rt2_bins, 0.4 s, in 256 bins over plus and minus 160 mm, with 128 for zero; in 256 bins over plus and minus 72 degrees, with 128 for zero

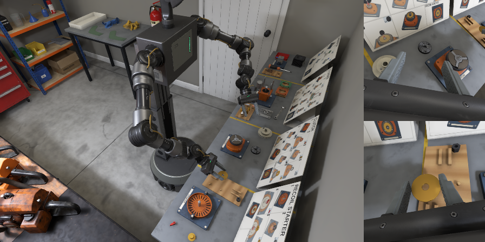R 581 -368 66, 79 15 -60, 18 -98 0, 51. L 583 41 173, 57 -59 -57, -73 -69 0, 66. Base. Camera 770 -975 1100, -41 58 -71, 85 52 -6

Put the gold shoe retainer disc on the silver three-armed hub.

0 122 193 165 128 128 145 159 128 128 128 128 128 128 101 128 128 128
